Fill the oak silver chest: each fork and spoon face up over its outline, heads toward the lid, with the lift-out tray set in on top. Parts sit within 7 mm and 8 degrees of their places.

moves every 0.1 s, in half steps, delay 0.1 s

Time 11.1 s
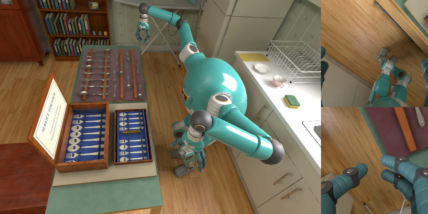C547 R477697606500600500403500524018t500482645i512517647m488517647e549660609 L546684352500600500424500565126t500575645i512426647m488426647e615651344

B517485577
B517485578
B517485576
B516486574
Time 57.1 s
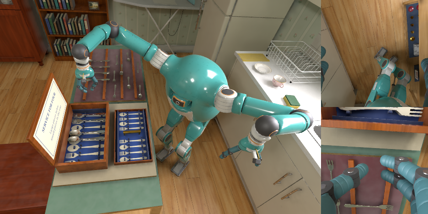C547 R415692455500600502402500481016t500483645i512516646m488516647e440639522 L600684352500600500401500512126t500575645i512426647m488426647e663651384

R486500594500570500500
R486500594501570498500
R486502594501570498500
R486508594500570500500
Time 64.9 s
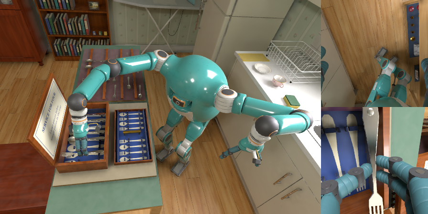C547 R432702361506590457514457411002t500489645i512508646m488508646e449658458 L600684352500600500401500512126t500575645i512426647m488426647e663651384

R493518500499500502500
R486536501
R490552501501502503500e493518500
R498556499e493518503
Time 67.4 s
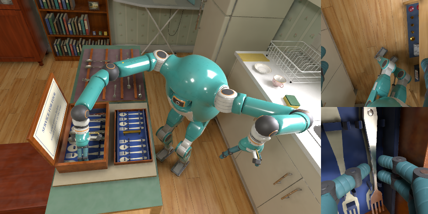C547 R430719362504590457514457411011t500485646i512513646m488511646e447666459 L600684352500600500401500512126t500575645i512426647m488426647e663651384

R498428508t500502500
R498412511500498500500i500499500
R499422521500492500500m500501501
R501444533504482500500e495468520 Le500502500
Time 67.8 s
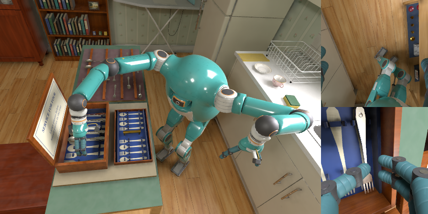C547 R430705363504590457514457411010t500486646i512513647m488512646e447660461 L600684352500600500401500512126t500575645i512426647m488426647e663651384

R502466559508464502500e484474535
R503484581510450503500
R503498576509458501500
R503506558506476501500
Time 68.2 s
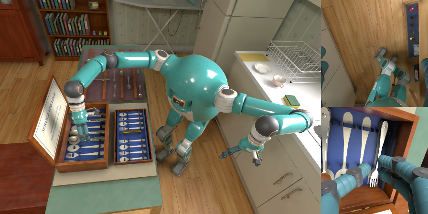C547 R430697378514592464540462417010t500486646i512512646m488513647e443654469 L600684352500600500401500512126t500575645i512426647m488426647e663651384

R503502530
hold
R500502500501500498500
R501502498
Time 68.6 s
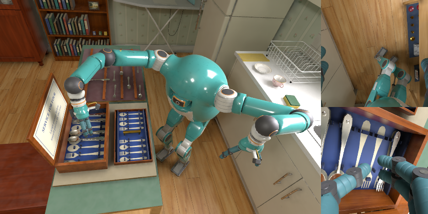C547 R431697384516593467546463419010t500486646i512512646m488513647e440655475 L600684352500600500401500512126t500575645i512426647m488426647e663651384

Ri500501500
Rt500491503i500509503m500509503
Rt500475505i500528506m500528505
Rt500451503i500546503m500545503
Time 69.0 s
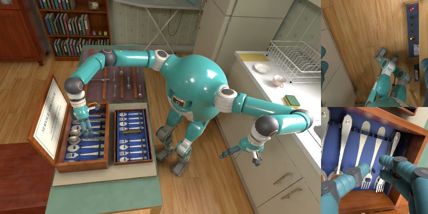C547 R431697384516593467546463419019t500482647i512517648m488517649e440655474 L600684352500600500401500512126t500575645i512426647m488426647e663651384

Rt500451498i500545499m500546498
Rt500463494i500536494m500536494
Ri500521495m500521495
Rt500492497
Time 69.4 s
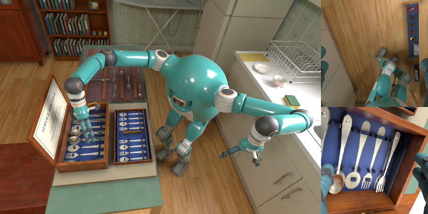C547 R431697384516593467546463419121t500430647i512567649m488567649e440655474 L600684352500600500401500512126t500575645i512426647m488426647e663651384

hold
hold
R495498525502496501500t500507500i500494500m500494500
R489494554503486502500t500513500i500489500m500488500
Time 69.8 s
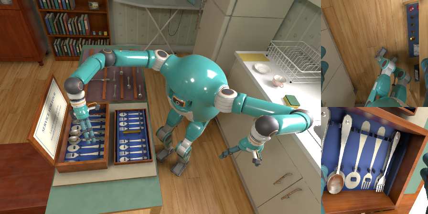C547 R431697384516593467546464419126t500425645i512573647m488573647e440655474 L600684352500600500401500512126t500575645i512426647m488426647e663651384

R482490580505468503500t500512500i500489500
R480490595508450507500t500509499i500490499m500490499
R478492603509440508500t500507499i500490499m500490499e487492553
R480492604511436509500t500505500i500489500m500489500e492490553
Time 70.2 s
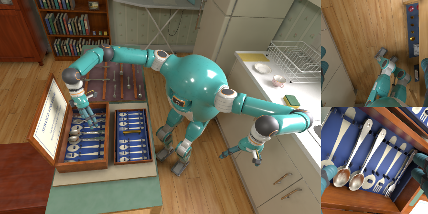C547 R427695403520595477568469434103t500440645i512559647m488559647e436654485 L600684352500600500401500512126t500575645i512426647m488426647e663651384

R481494605509434512500t500505500i500488500m500488500e491492558
R480496604506434513500t500506500i500488497m500488497e493492563
R480500604506436513500t500508500i500488493m500488493
R481506605506436513500t500509500i500487487m500487487
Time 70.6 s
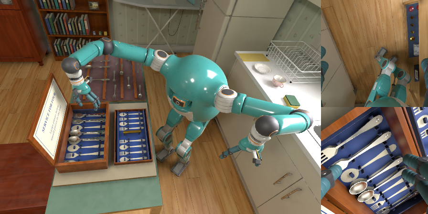C547 R423694426519598493594480473081t500446645i512544645m488544645e434652499 L600684352500600500401500512126t500575645i512426647m488426647e663651384

R482516604503434514500t500509498i500488487m500488487
R482524601501434514500t500509495i500489491m500489491
R482534601499436513500t500509491i500490496m500490496
R483540599497436512500t500510488i500491499m500491499
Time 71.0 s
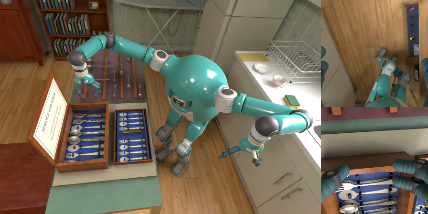C547 R418699449509600501597491522054t500458642i512529631m488529631e434653517 L600684352500600500401500512126t500575645i512426647m488426647e663651384

R485546596496440511500t500511489i500487500m500487500
R485548591495448509500t500509493i500489500
R486540578497468505500t500507497i500494500m500494500
R489530557498486503500t500506499i500497499m500497499
